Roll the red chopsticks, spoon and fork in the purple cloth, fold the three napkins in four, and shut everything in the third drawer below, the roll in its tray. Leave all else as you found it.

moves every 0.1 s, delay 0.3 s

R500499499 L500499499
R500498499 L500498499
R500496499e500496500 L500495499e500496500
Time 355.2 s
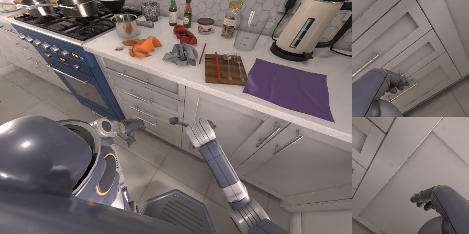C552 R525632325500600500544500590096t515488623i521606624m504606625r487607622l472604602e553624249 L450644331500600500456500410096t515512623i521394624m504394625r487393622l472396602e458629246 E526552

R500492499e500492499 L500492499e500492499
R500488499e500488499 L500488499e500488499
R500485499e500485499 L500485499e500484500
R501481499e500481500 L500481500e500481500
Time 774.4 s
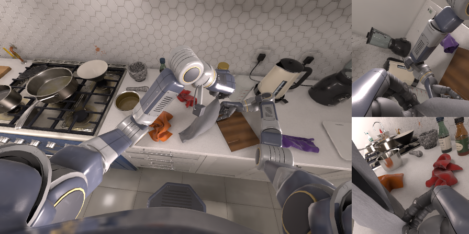C557 R551643339436554445433497574000t516544622i523554624m506553623r490543556l478542551e579611277 L538592332511591541401513500000t514455622i523447625m506446624r490457556l478458550e458605301 E506557

R494484504512498496500 L495496486496487492500
R494484504512498497500 L496496486496486492500
R495484504512498497500 L496497486496486492500
R495484504512498497500t501513495 L496498485496487492500
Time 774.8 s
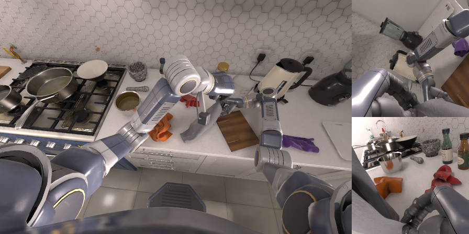C557 R550639342440565453431489571000t516544622i523554624m506553623r490543556l478542551e578613276 L536590328514591538404522482000t514455622i523447625m506447624r490457556l478458550e458609297 E506557

R494483504512498497500 L496499485496487492500
R494482505512498497500 L496500485496486492500i498509496
R494481505513498497500 L496500485496486492500
R494481504513499497500i498491497 L496500485496487492500
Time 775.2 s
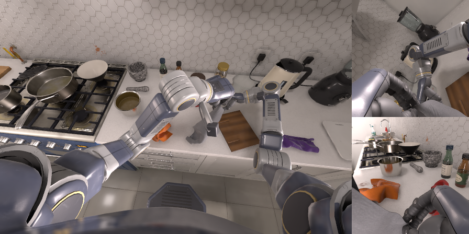C557 R548632344445575464428480566000t516544622i523554624m506553623r490543556l478542551e578613275 L535589322518592536413532462000t515455622i523447625m506447624r490457556l478458550e459613292 E506557

R493481503512499496500 L496501485495487492500
R493481503512498496500m500494498 L497501486496486492500
R493480503512498497500t501513494 L497502486496486492500
R493480502512498497500 L497503487496487492500
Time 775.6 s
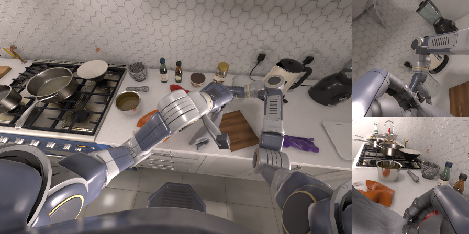C557 R546624348451584479425471559000t516545622i523555625m506553623r490543556l478542551e577614275 L534589315523591533429539441000t515455622i524447625m506447624r490457556l478458550e461618285 E506557

R493480501512498497500t501514494i498491497m500494497e503498501 L497503488496487492500
R493480501512498497500 L497503488496486492500
R494479500512498497500 L497503488496486492500
R493480500513498496500m499493497 L498503489496487492500
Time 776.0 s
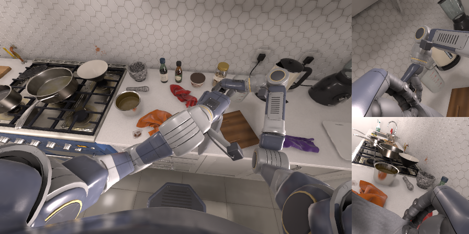C557 R544617350455589492422465552000t516544622i523554625m506552623r490543556l478542551e577614275 L533590310527591533446542427000t515455622i524447625m506447624r490457556l478458550e462620281 E506557

R493480499513498496500i499491496 L498503490495487492500
R492481498512498497500 L497503490495486492500
R493481498512498497500t502515493 L497503491496486492500
R493482497512498497500 L497502492496487492500
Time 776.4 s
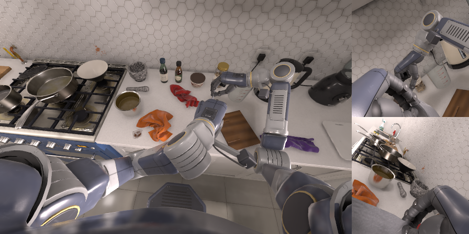C557 R542608351460591508418461543000t516544622i523554625m506552623r490543556l478542551e577613276 L532592306531589533467543416000t515454622i524447625m506448624r490457556l478458550e464621277 E506557

R493483497511498497500 L498502492496488492500
R494485497510499497500t501515494 L498501493497489493500
R495488497508499498500 L498501494497491495500e506501493
R496491498506499498500 L498501495498493496500e505501491
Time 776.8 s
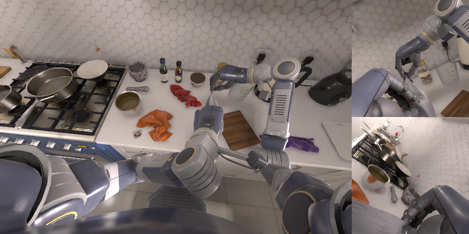C557 R539600351464590523415458532000t516544622i524553625m506551623r490543556l478542551e577613276 L532593302536587534491539409000t515454622i524447625m506448624r490457556l478458550e467622274 E506557

R497493498504499499500 L498501497498495498500e503502492
R497495498503499499500 L498500498499497498500
R498497499
hold
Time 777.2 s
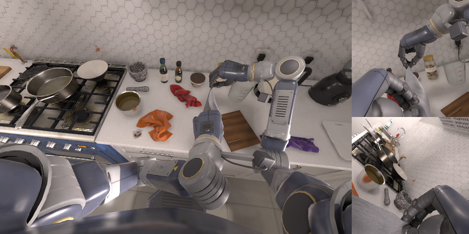C557 R537595351467588534413458526000t516545622i524554625m506552624r490543556l478542551e577613276 L532594300538585535507535407000t516454622i524447625m506448624r490457556l478458550e469622271 E506557

hold
hold
hold
hold
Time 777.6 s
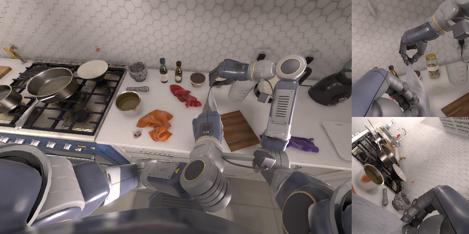C557 R537594351468588536413458524000t516545622i524554625m506552624r490543556l478542551e577613276 L531594300539585535510534407000t516454622i524447625m506448624r490457556l478458550e470622270 E506557

hold
hold
hold
hold
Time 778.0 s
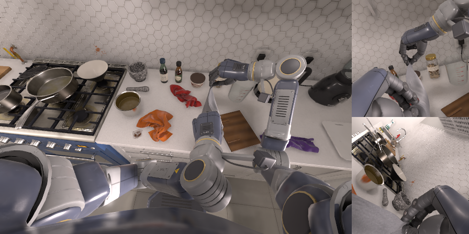C557 R537594351468588536413458524000t516545622i524554625m506552624r490543556l478542551e577613276 L531594300539585535510534407000t516454622i524447625m506448624r490457556l478458550e470622270 E506557

hold
hold
hold
hold
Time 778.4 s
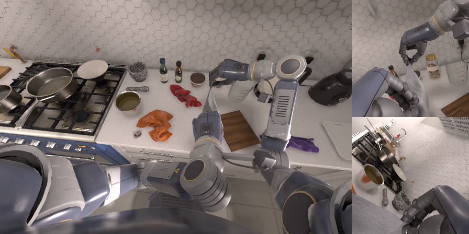C557 R537594351468588536413458524000t516545622i524554625m506552624r490543556l478542551e577613276 L531594300539585535510534407000t516454622i524447625m506448624r490457556l478458550e470622270 E506557

hold
hold
hold
hold
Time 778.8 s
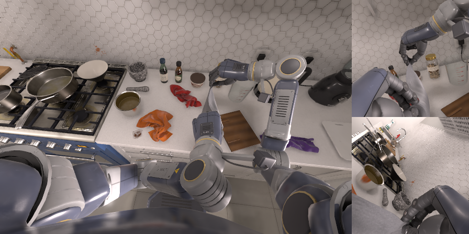C557 R537594351468588536413458524000t516545622i524554625m506552624r490543556l478542551e577613276 L531594300539585535510534407000t516454622i524447625m506448624r490457556l478458550e470622270 E506557

hold
hold
hold
R500501499 L500501498
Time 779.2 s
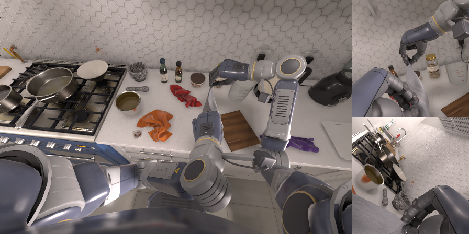C557 R537594351468588536413458524000t516545622i524554625m506552624r490543556l478542551e577613276 L531594300539585535510534407000t516454622i524447625m506448624r490457556l478458550e470622270 E506557

R501503498 L502503497e500502493
R504505498500500499500 L504505496e500504490
R506507497500499498500 L506508495e499503491
R508510497500499498500 L508510495e498502494
R508511497499499498500 L509511494
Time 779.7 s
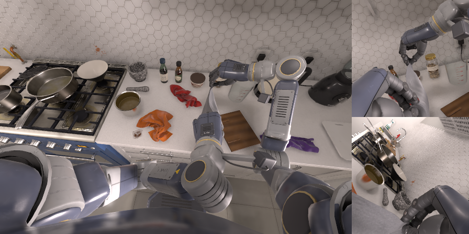C557 R538595351468588536413458524000t516545622i524554625m506552624r490543556l478542551e577613276 L532595300539585535510534407000t516454622i524447625m506448624r490457556l478458550e470623268 E506557

R505512497499499497500 L506512495
R501512498500499497500 L501512495
R494512499500499498500 L494512497500499500500
R487512499499499498500 L488512498
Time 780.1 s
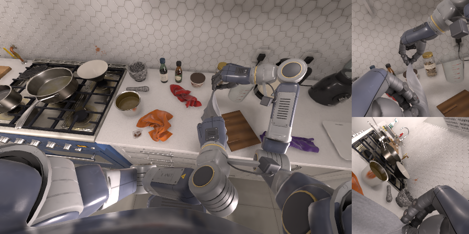C557 R541599350469589535411460523000t516545622i524554625m506552624r490543556l478542551e577614274 L536599298539585536510534407000t516454622i524447625m506448624r490457556l478458550e469624266 E506557

R482512500499500497500 L483512499499500501500
R479512501500500498500 L479513500499499501500
R478513501500499498500 L479513501499498501500
R479513500500499498500 L480513501499498502500
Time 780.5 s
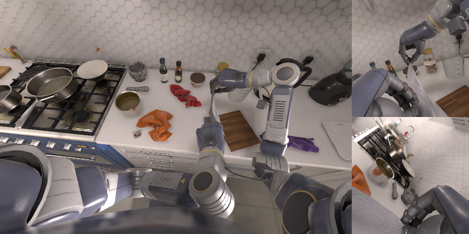C557 R540604350472590533410464522000t516545622i524554625m506552624r490543556l478542551e576616272 L534604297538585536511534407000t516454622i524447625m506448624r490457556l478458550e463626262 E506557

R481513501500499498500 L481514501499498502500
R482514501500498498500 L482514501498498502500
R482514500 L482514501498498501500
R481514500500499499500 L482514501498498501500
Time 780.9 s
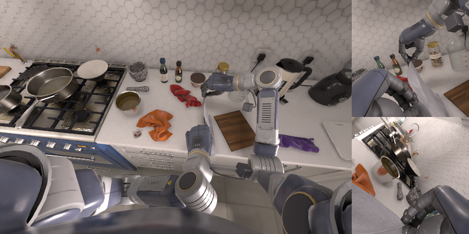C557 R531610351475591533408467522000t516545622i524554625m506552624r490543556l478542551e573618271 L526610298535587535512533406000t516454622i524447625m506448624r490457556l478458550e454629257 E506557

R481514500500498498500 L482514501498497502500
R482514501 L482514500
R482514501500499499500 L482514500499498501500
R482514501500498498500 L482514501498497502500
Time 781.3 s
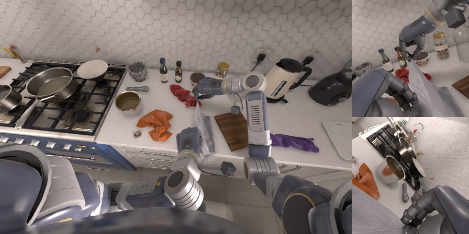C557 R523617351476592532407469520000t516545622i524554625m506552624r490543556l478542551e570619270 L518617298532589533514530406000t516454622i524447625m506449623r490457556l478458550e444629250 E506557

R482514501500498498500 L483514501498497502500
R482513501500498499500 L483514501498498502500
R484512500500499499500 L484513500499498502500
R486510499500499499500 L487511500499498501500
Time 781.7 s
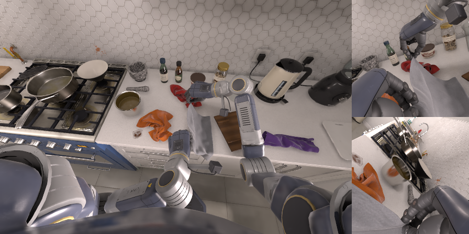C557 R516623352478592531406471517000t516545622i524554625m506552624r490543556l478542551e568620271 L510623299529590532516528405000t516454622i524447625m506449623r490457556l478458550e436628242 E506557

R491507499500499499500 L491508500
R494504500 L494504499499499500500
R497502500 L497502499
hold
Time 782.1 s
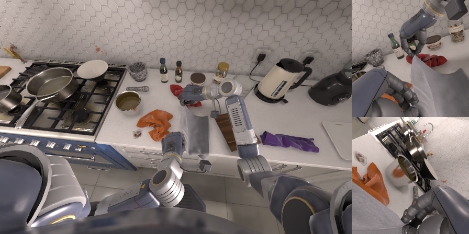C557 R509629353479593530405473515000t516545622i524554625m506552624r490543556l478542551e565620271 L504629300526592531519527405000t516454622i524446625m506449623r490457556l478458550e430626235 E506557

hold
hold
L500499499
hold
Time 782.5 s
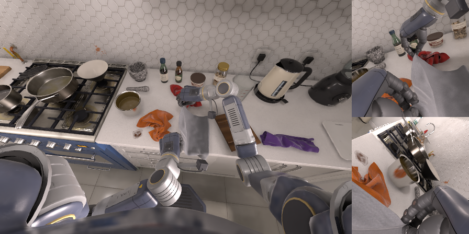C557 R507630353479593530405474515000t516545622i524554625m506552624r490543556l478542551e565620271 L502630300526592530519526405000t516454622i524446625m506449623r490457556l478458550e428626233 E506557

R501500499 L500499499
hold
L501499499
R500499499
hold
L499500499
R498499499 L497499499
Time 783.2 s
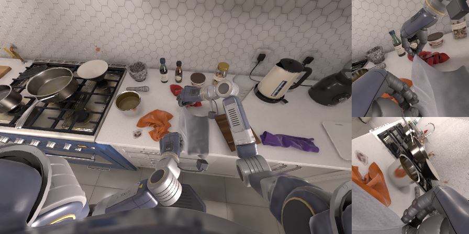C557 R508630353479593530405474515000t516545622i524554625m506552624r490543556l478542551e565620271 L502630300526592530519526405000t516454622i524446625m506449623r490457556l478458550e429626234 E506557

R496498500 L495498499
R492497500 L492497500
R488496500 L489496500
R486495501 L487496500
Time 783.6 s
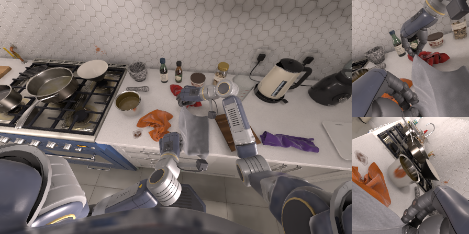C557 R507630353479593530405474515000t516545622i524554625m506552624r490543556l478542551e565620271 L502630300525592530519526405000t516454622i524446625m506449623r490457556l478458550e428626233 E506557

R486495502 L486496500
R486495502 L485496500
R486495501 L486496500
R486495501 L486496500
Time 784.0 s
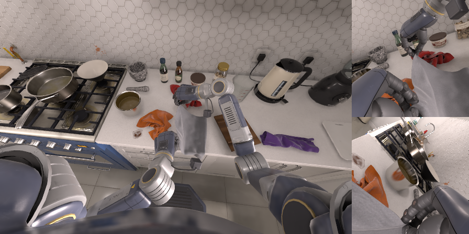C557 R502628354479593530405474515000t516545622i524554625m506552624r490543556l478542551e564619273 L497628301526592530519526405000t516454622i524446625m506449623r490457556l478458550e426624230 E506557

R486495501500499500500 L486495500
R487495501 L486496500
R488495501500500500500 L488496500501501501500
R491496500 L491497500
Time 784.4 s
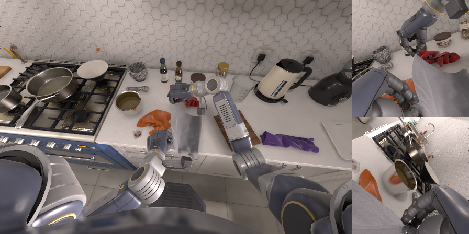C557 R496627355479593530405474515000t516545622i524554625m506552624r490543556l478542551e562618276 L491627301526592530519526405000t516454622i524446625m506449623r490457556l478458550e421621225 E506557

R494498499 L495498500500500500500
R498499500 L498499499
hold
R501499499
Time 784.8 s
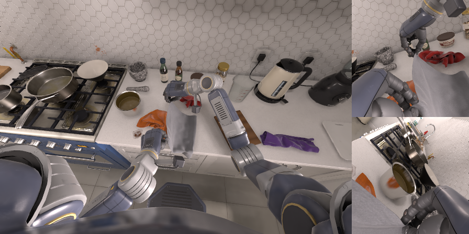C557 R492625356479593529404474514000t516545622i524554625m506552624r490543556l478542551e561616279 L486625302525592530518526405000t516454622i524446625m506449623r490457556l478458550e418618221 E506557

Re504498502
hold
hold
hold
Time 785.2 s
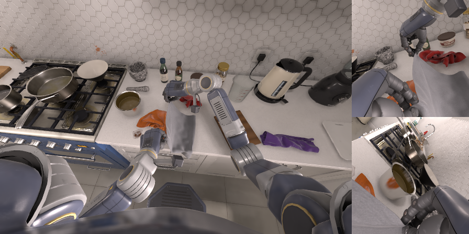C557 R491625356479593529405474515000t516545622i524554625m506552624r490543556l478542551e560616279 L486625302525592530519526405000t516454622i524446625m506449623r490457556l478458550e418618220 E506557

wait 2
R502497499 L502497499
R505493499 L505494499501501499500
R509488499500501501500 L508489498502501499500
R512484498500502502500 L511484497502502499500
R516479498501502503500 L515479498503503498500
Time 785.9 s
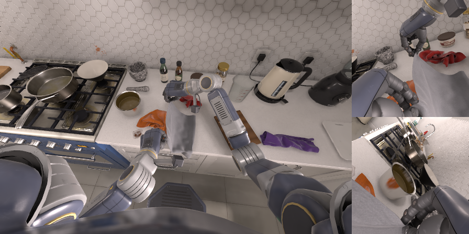C557 R491625356479593529404474515000t516545622i524554625m506552624r490543556l478542551e562615280 L486625302525592530519526405000t516454622i524446625m506449623r490457556l478458550e418618221 E506557

R519475498501502503500 L519475498504503497500
R523470498501502503500 L522471497504503497500
R525468498501502504500 L524468497504504497500
R526468498500503504500 L525468496504504497500
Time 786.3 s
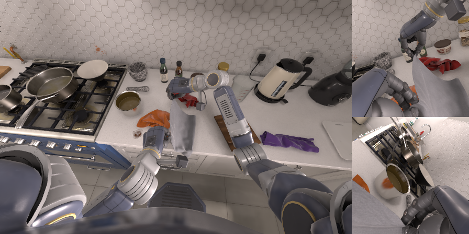C557 R496618356477593530406471516000t516545622i524554625m506552624r490543556l478542551e564615280 L491618301528590532517529406000t516454622i524446625m506449623r490457556l478458550e422622226 E506557

R526469498500503503500 L526470496504504498500
R528472497501502502500 L527472496503503498500
R529474496501501502500 L528475496502502498500
R530478496 L529478496
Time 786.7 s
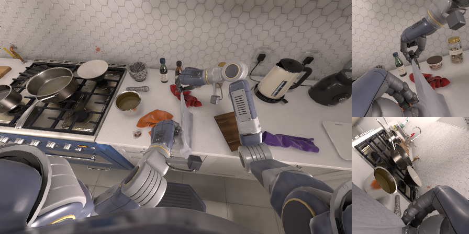C557 R507605355473591532408466520000t516545622i524554625m506552624r490543556l478542551e567613281 L501605300534587536513534407000t516454622i524447625m506449623r490457556l478458550e437628242 E506557

R530482496500501501500 L530482496501501499500
R530487496 L530486496e535490515
R529490496 L529490496e530491504
R527493496 L528494496e524493498
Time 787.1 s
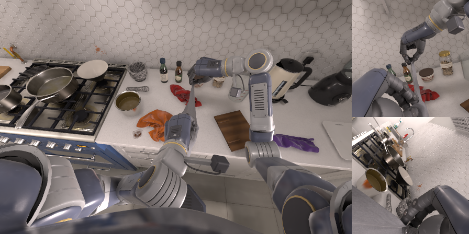C557 R519594354471590534409463521000t516545622i524554625m506552624r490543556l478542551e572610282 L513594299537585538511537408000t516454622i524447625m506449623r490457556l478458550e457628260 E506557

R526496496 L526497496e519494495
R525499497 L525499496e516496493
R524501497 L524500496e514496492
R522501497 L522501496
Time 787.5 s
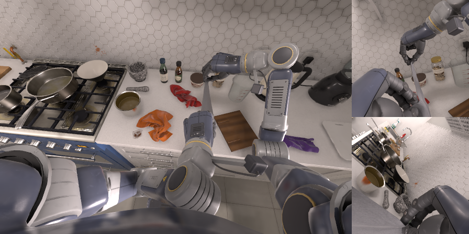C557 R532589353471589534410463522000t516545622i524554625m506552624r490543556l478542551e577609282 L526590298538584538511537408000t516454622i524447625m506449623r490457556l478458550e471624263 E506557

R520500497 L520501497
R516500497 L516500498
R512500498 L512500498
R508500498 L508500498
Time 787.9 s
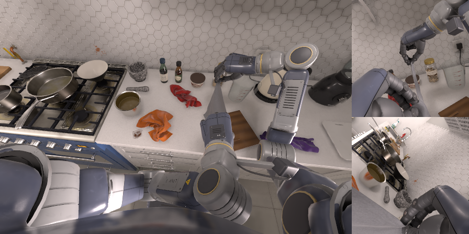C557 R544590352471589534410462522000t516545622i524554625m506552624r490543556l478542551e581608280 L538590297538584538511537408000t516454622i524447625m506449623r490457556l478458550e479621261 E506557

R504499498 L504500498
R501499499 L501500498
hold
hold
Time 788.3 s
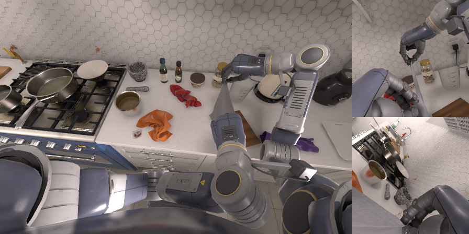C557 R549590351471590534410463522000t516545622i524554625m506552624r490543556l478542551e582608280 L543590296538584538511537408000t516454622i524447625m506449623r490457556l478458550e481620261 E506557

hold
hold
L498499499
R497500499
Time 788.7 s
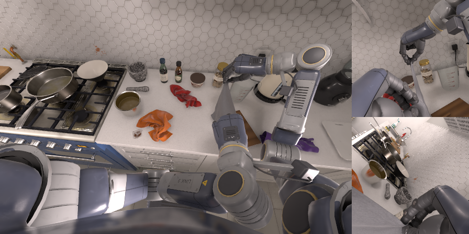C557 R550590351471590534410463522000t516545622i524554625m506552624r490543556l478542551e582608280 L544590296538584538511537408000t516454622i524447625m506449623r490457556l478458550e481620261 E506557

hold
hold
hold
L498500498
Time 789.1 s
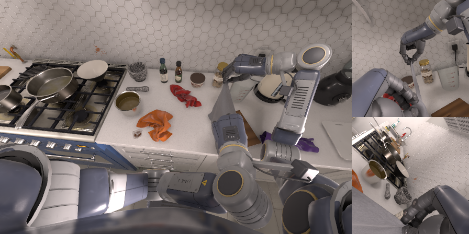C557 R550590351471590534410463522000t516545622i524554625m506552624r490543556l478542551e582608280 L544590296538584538511537408000t516454622i524447625m506449623r490457556l478458550e481620261 E506557

hold
hold
L499499499
hold
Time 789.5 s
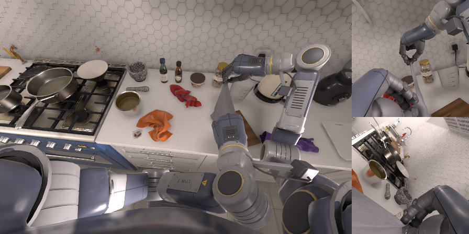C557 R549590351471590534410463522000t516545622i524554625m506552624r490543556l478542551e582608280 L544590296538584538511537408000t516454622i524447625m506449623r490457556l478458550e481620261 E506557

hold
hold
hold
hold
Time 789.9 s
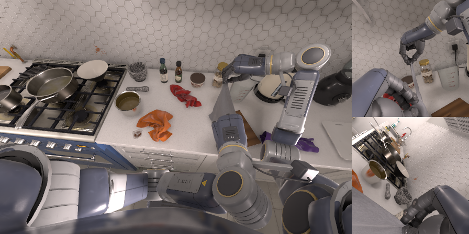C557 R549590351471590534410463522000t516545622i524554625m506552624r490543556l478542551e582608280 L544590296538584538511537408000t516454622i524447625m506449623r490457556l478458550e481620261 E506557

hold
hold
hold
hold
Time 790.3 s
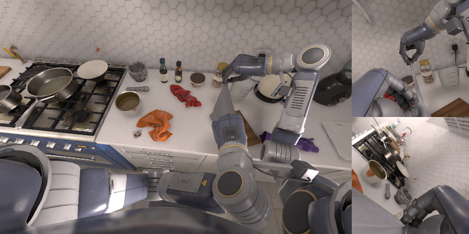C557 R549590351471590534410463522000t516545622i524554625m506552624r490543556l478542551e582608280 L544590296538584538511537408000t516454622i524447625m506449623r490457556l478458550e481620261 E506557

hold
hold
hold
R497501500 L497501500
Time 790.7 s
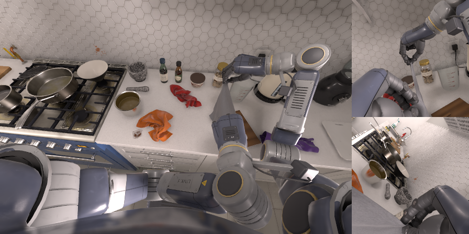C557 R549590351471590534410463522000t516545622i524554625m506552624r490543556l478542551e582608280 L544590296538584538511537408000t516454622i524447625m506449623r490457556l478458550e481620261 E506557

R496504501 L495504502
R493508503 L492508504
R490510505 L490510505501500500500
R486510505500499500500 L485510505
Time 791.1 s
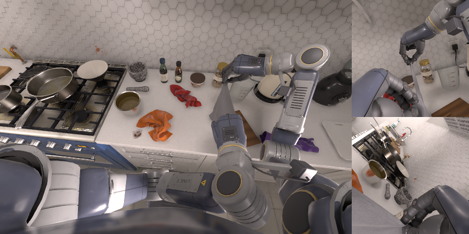C557 R549591352471590534410463522000t516545622i524554625m506552624r490543556l478542551e582608280 L543591296538584538510537408000t516454622i524447625m506449623r490457556l478458550e480620261 E506557

R483509504 L482509504
R479508502 L479508503
R477507501 L477507502
R477507501 L477507501
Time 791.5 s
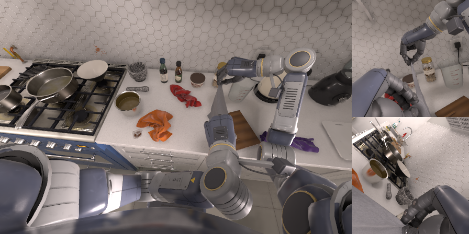C557 R545595354471590533410463521000t516545622i524554625m506552624r490543556l478542551e580609279 L539595299538584539510538408000t516454622i524447625m506449623r490457556l478458550e474623260 E506557

R477507501 L477507501
R477507501 L477508501
R477508501 L477509501
R478510501500500499500 L478510501499499501500
